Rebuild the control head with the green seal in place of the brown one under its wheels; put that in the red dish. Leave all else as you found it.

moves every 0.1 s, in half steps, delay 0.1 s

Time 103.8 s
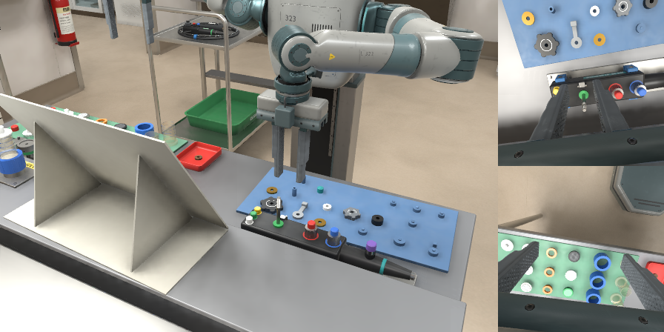C531 R406600602500600500589500455128e410543686 L518632454500600499588499453038e601574474

L538600571e551552498
L524616546e527558498
L514622525
L506602510
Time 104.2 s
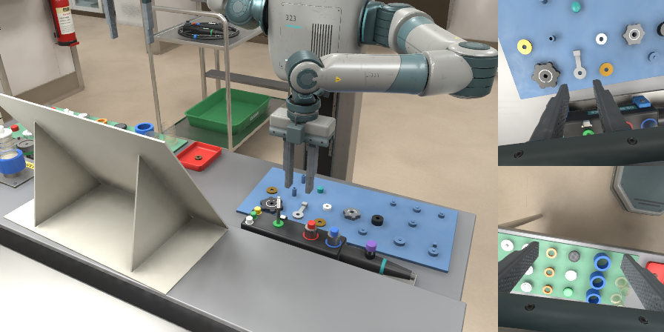C531 R406600602500600500589500455128e410543686 L523648463500600499588499453038e607581473

L504576505
L503542503
hold
hold
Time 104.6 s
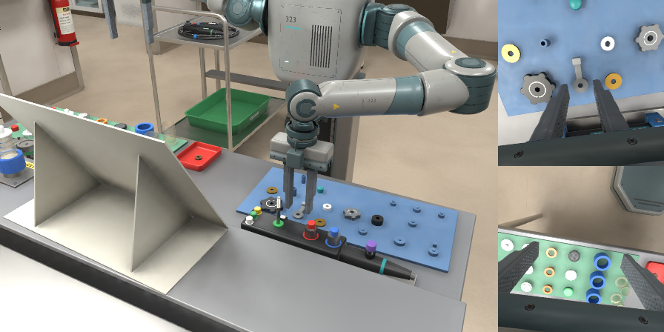C531 R406600602500600500589500455128e410544686 L523660464500600500588500453038e608589473

hold
hold
L503508501
L503518501
L503524501
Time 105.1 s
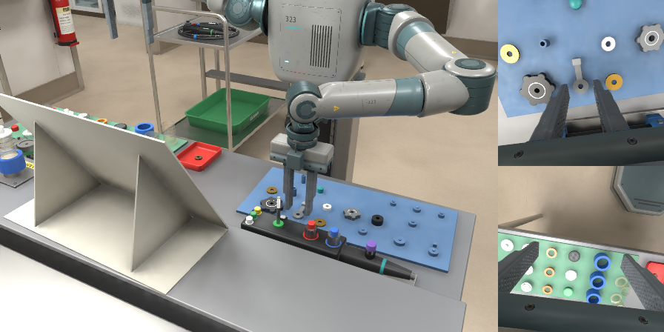C531 R406600602500600500589500455128e410544686 L523661464500600500588500453038e608589473

L502522499
L502514499
hold
hold
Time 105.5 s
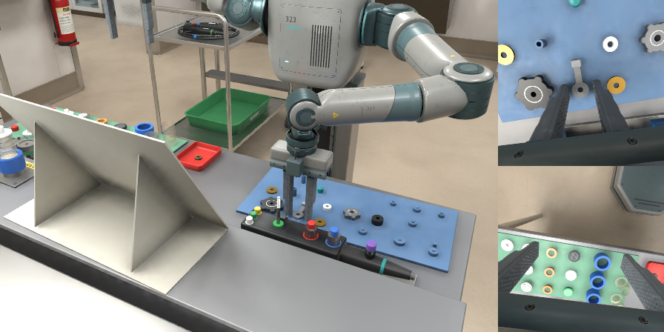C531 R406600602500600500589500455128e410544686 L523665463500600500588500453038e607592473

L503500501500502500462
hold
hold
hold
hold
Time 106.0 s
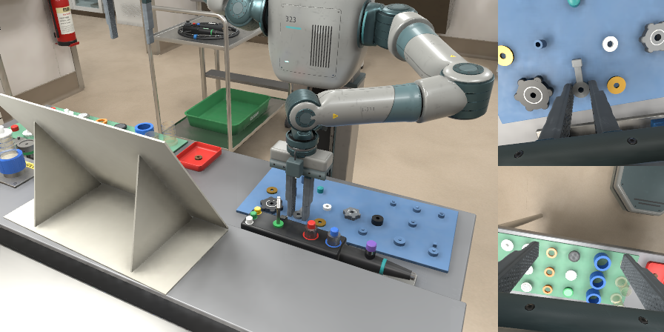C531 R406600602500600500589500455128e410544686 L523665463500600500588500452025e607592473

hold
L503476501
L503448501
L503412501e499454498
L500388500e496440500
L496374491e487430501
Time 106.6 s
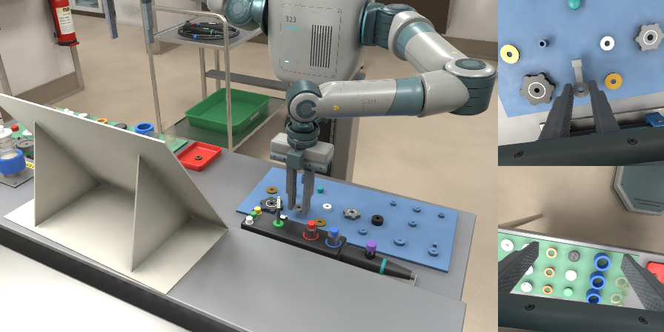C531 R406600602500600500589500455128e410544686 L523658463500600500588500452025e608588473

L489374476e477430502
L477386451500498500500
L464404428
L453428406
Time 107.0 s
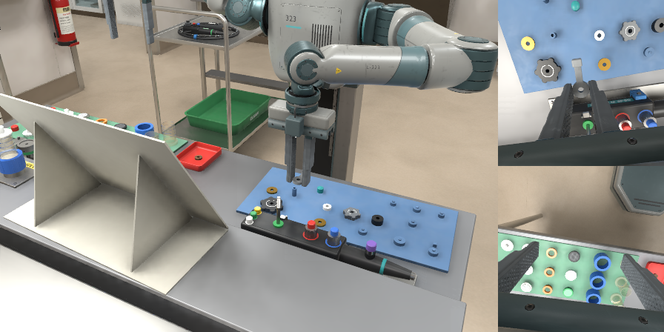C531 R406600602500600500589500455128e410544686 L521637460500600500588500452025e605577474

L449452400498498501500
L456486412
L469516435
L483530461
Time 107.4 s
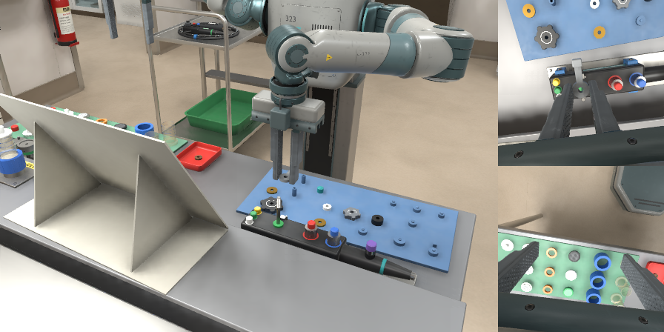C531 R405600602500600500589500455128e410544686 L512628444500600501588500453025e591572474

L495530482
L500526494
L502520499
L503514501
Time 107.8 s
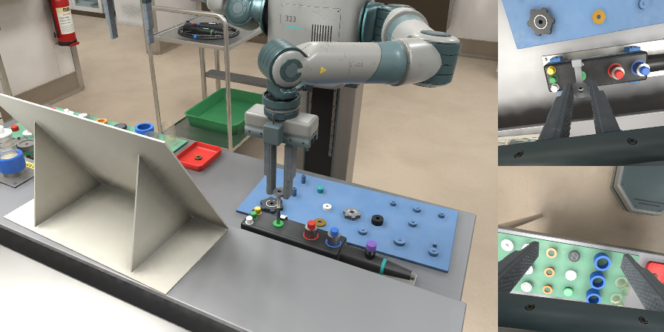C531 R406600602500600500589500455128e410544686 L510633439500600500589500454025e587575474

hold
hold
hold
hold
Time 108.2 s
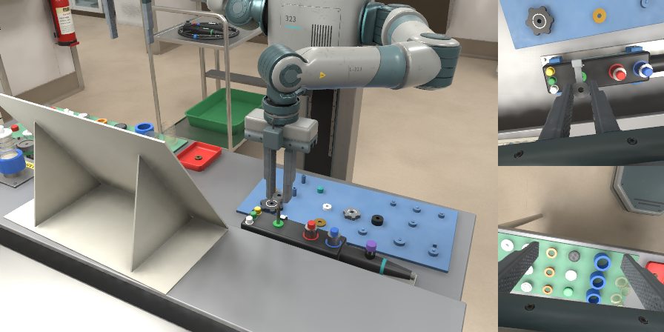C531 R406600602500600500589500455128e410544686 L510635439500600500589500454025e587576474

L503522501e493508498
L503546501e495520498
L503568501e497534497
L503574501e497540497
L503562501
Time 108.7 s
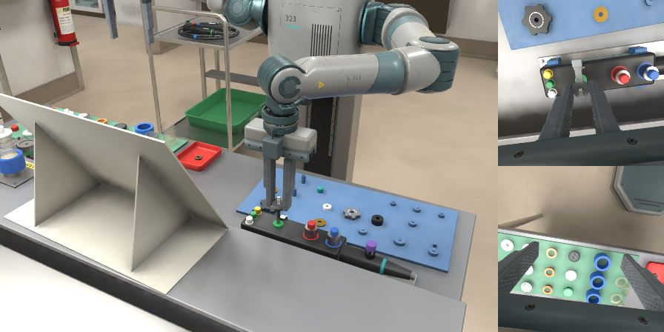C531 R406600602500600500589500455128e410544686 L510641439500600500589500454025e587579474

L503544503
L503524501
L503510501500500500513
hold
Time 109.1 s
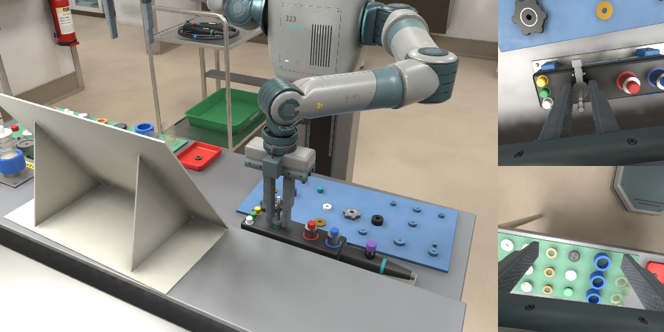C531 R406600602500600500589500455128e410544686 L510650439500600500589500454025e588584474

hold
hold
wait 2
L503474501
L503448501
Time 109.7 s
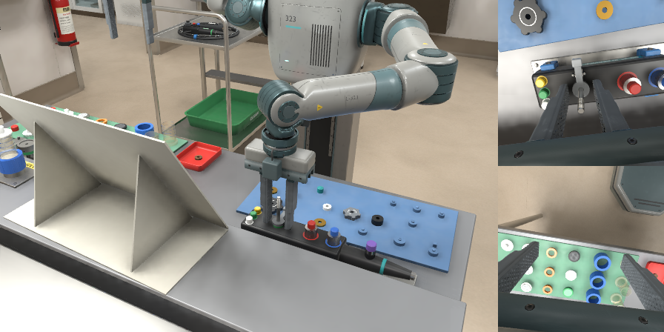C531 R406600602500600500589500455128e410544686 L510651439500600500589500454038e587583474

L503418501
L506404504
L512398510e504446505
L526406518500500500503e519446504
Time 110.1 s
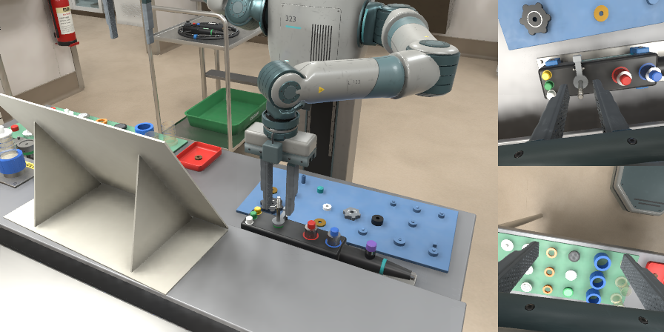C531 R406600602500600500589500455128e410544686 L510639439500600500589500454038e587578474

L556442539
L584486558
L600524571
L602548570
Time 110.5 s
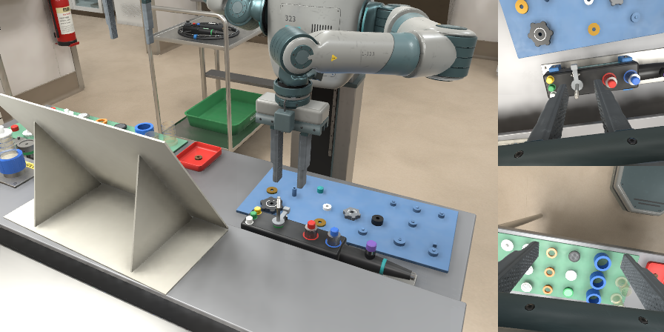C531 R406600602500600500589500455128e410544686 L519629446500600499589499454041e602573474

L586576563
L569600551e577552505
L543616533504502500500e544558503
L524620519e523558500
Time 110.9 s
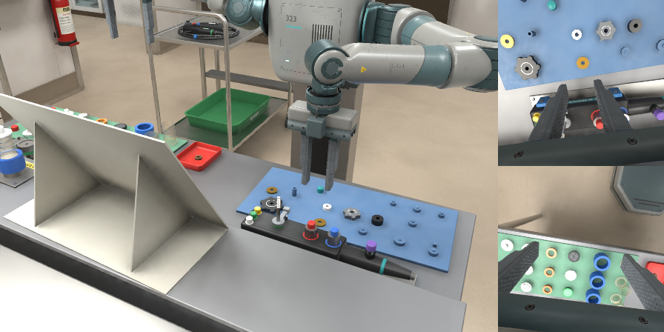C531 R406600602500600500589500455128e410544686 L533642456500600499589499453041e617581474

L510604509
L506578504
L503544503
L503518501498500501500
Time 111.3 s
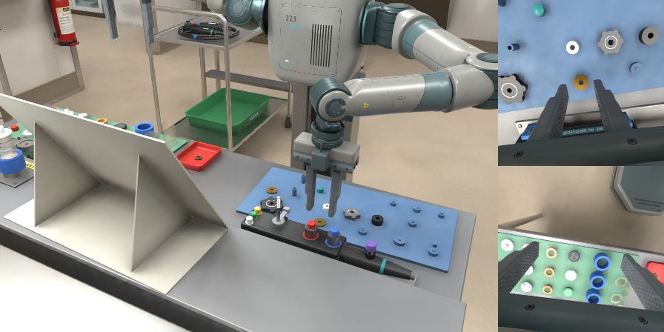C531 R406600602500600500589500455128e410544686 L535658457500600501588500453041e618588474

hold
hold
hold
L503508501
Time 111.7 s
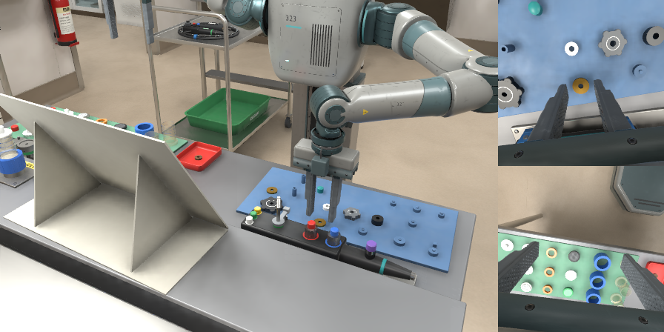C531 R406600602500600500589500455128e410544686 L535661457500600500588500453041e619589475

L503518501
L502524499
L502522499
hold
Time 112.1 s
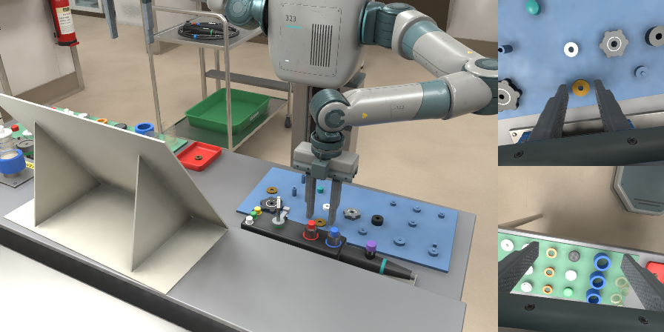C531 R406600602500600500589500455128e410544686 L535663457500600500588500453041e618590475

L501506502
hold
L503500501500500500460
L503500501
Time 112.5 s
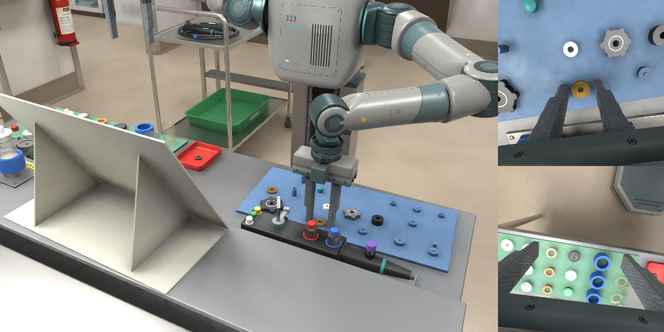C531 R406600602500600500589500455128e410544686 L535665457500600500588500453040e618591475

hold
hold
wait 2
L503474501
L503448501
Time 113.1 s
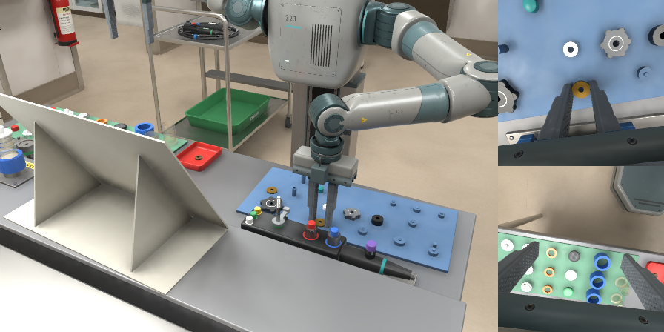C531 R406600602500600500589500455128e410543686 L535665457500600500588500453027e618592475

L502408499
L500384500
L489370494e478430498
L474372482
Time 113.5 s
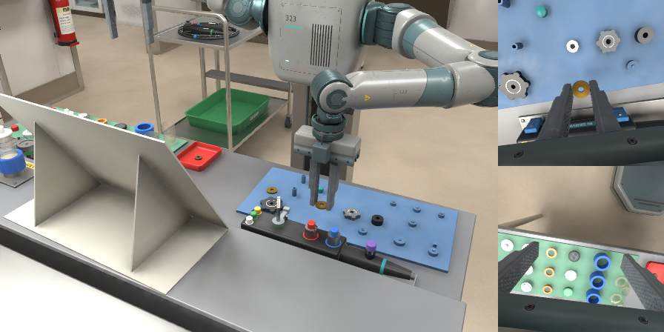C531 R406600602500600500589500455128e410544686 L535650457500600500588500453027e619586475

L450386464
L429406448
L411432436
L403456430
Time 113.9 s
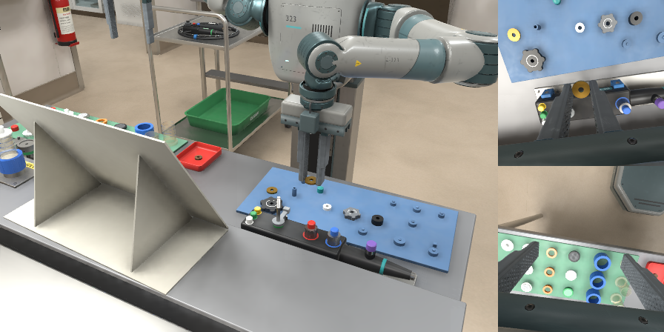C531 R406600602500600500589500455128e410544686 L525631450500600501588500453027e609575474

L414488439
L435514452
L463528471
L484530487
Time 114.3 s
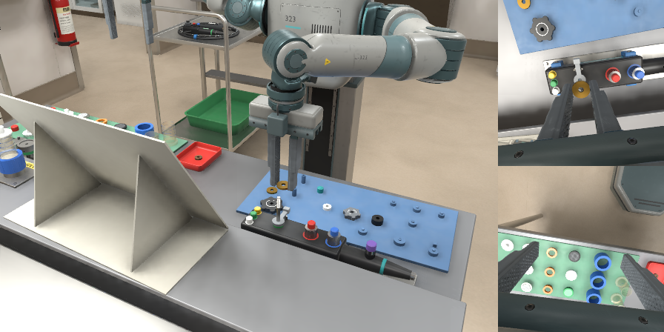C531 R405600602500600500589500455128e410544686 L511629440500600501588500453027e589573474

L499528496e496510500
L502522499
L503514501
hold
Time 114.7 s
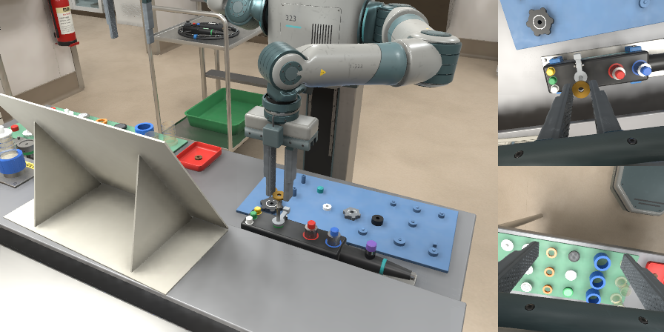C531 R406600602500600500589500455128e410543686 L510634439500600500588500453027e587575474

hold
L503500501
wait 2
L503520501
L503542501
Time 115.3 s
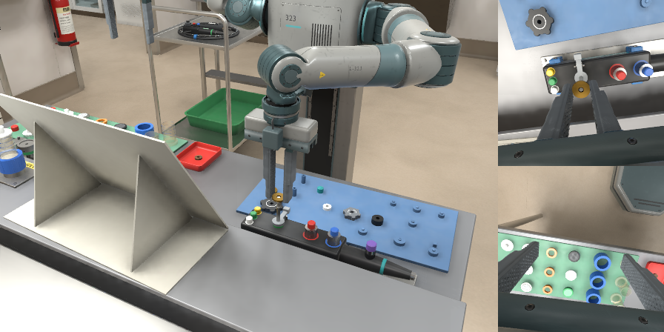C531 R406600602500600500589500455128e410543686 L510635439500600500588500453027e587575474

L503562501
L504566499
L503556501
L503540501500500500513
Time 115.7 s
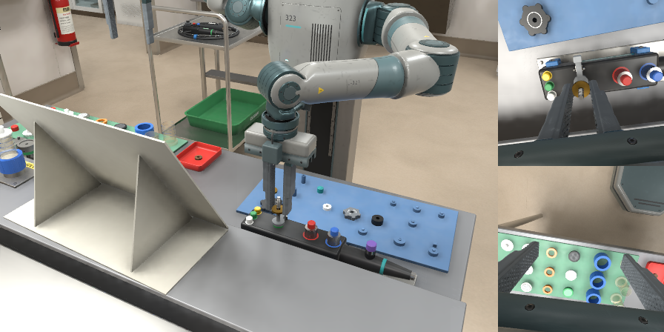C531 R406600602500600500589500455128e410543686 L510644439500600500588500453027e587580474

L503520501
hold
L503500501
hold
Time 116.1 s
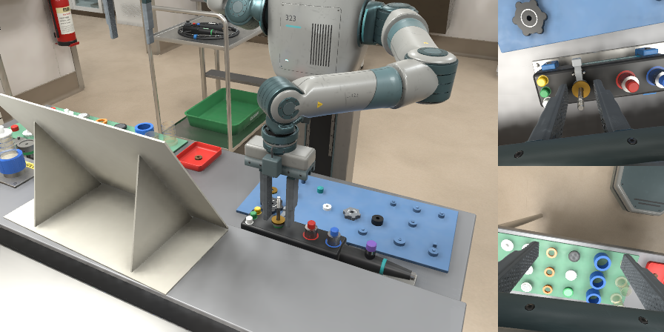C531 R406600602500600500589500455128e410543686 L510649439500600500588500453040e587583474

hold
L503474501
L503448501
L503416501e491452504
L502402506
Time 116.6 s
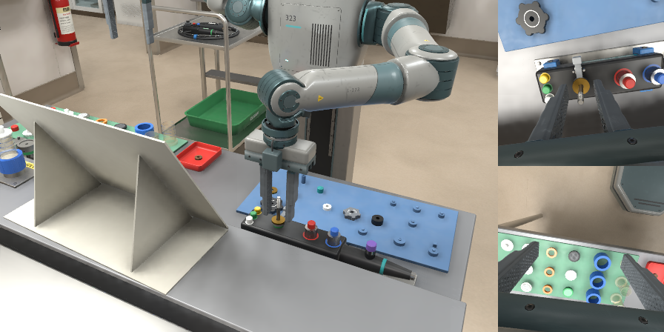C531 R406600602500600500589500455128e410543686 L510644439500600500588500453040e587582474

L502402521
L500418545500500500532
L498456580
L498492608
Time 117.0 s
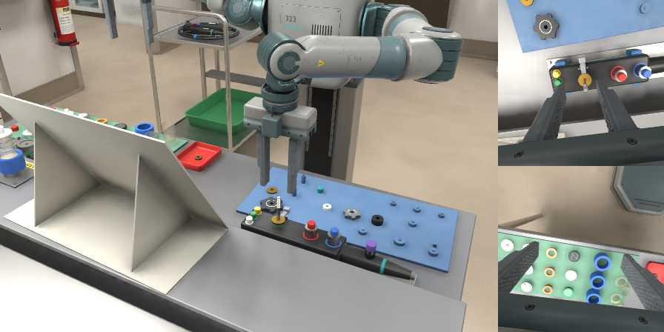C531 R406600602500600500589500455128e410544686 L509628445500600500588500453072e589572475

L499524625e526510496
L497546625e522522496
L497574610e511534496
L499598586
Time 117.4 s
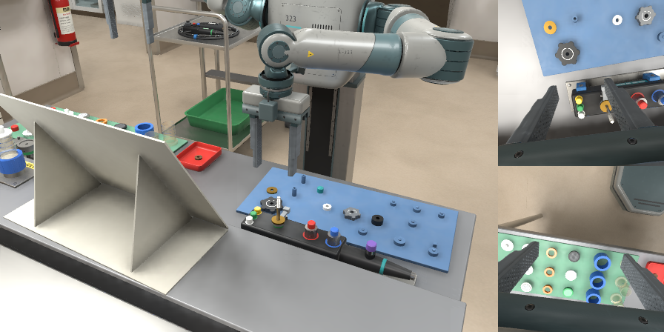C531 R406600602500600500589500455128e410543686 L508635466500600499588499453072e593575474

L500616556
L501622532
L503606514
L503580507
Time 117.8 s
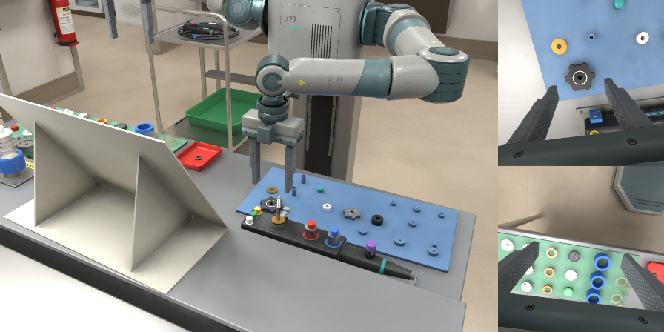C531 R406600602500600500589500455128e410544686 L508655473501600500588499453072e593586473

L501544504
L503518501
hold
L503500501
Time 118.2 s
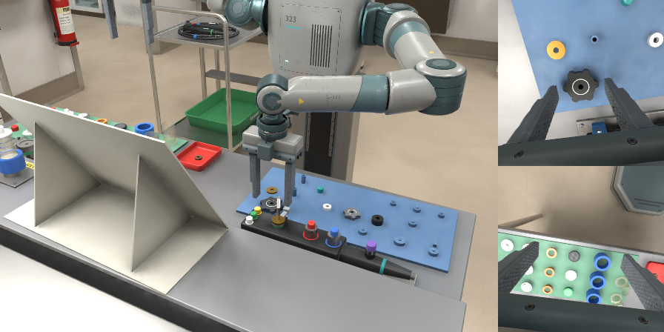C531 R406600602500600500589500455128e410544686 L508660473500600500588500453072e593589473

hold
hold
L503508501
L503518501
L503524501
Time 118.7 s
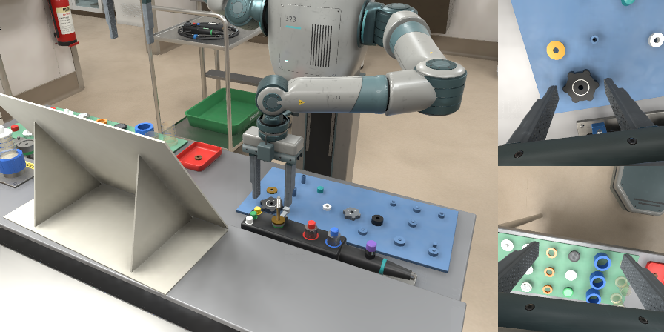C531 R406600602500600500589500455128e410544686 L508662473500600500588500453072e593590473

L502522499
hold
L503506501
hold
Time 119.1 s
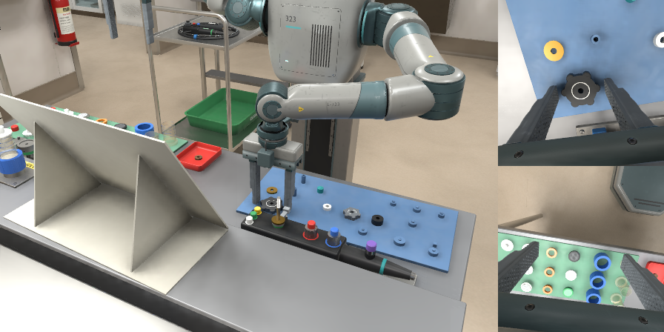C531 R406600602500600500589500455128e410544686 L508665473500600500588500453072e593592473

L503500501501500502460
L503498501501500502460
L503498501500500500460
L503498501500500500490
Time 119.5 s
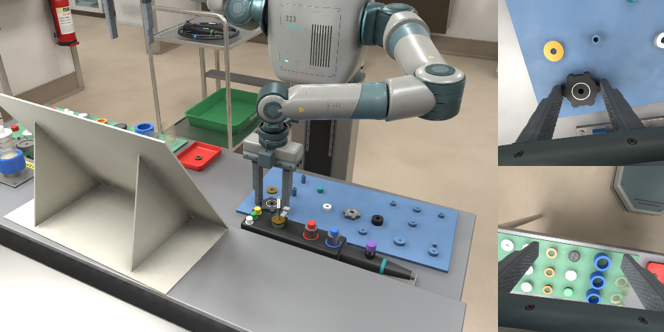C531 R406600602500600500589500455128e410544686 L508665473500600500588500453059e593592473

L503498501498500501490
L503498501498500501490
hold
hold
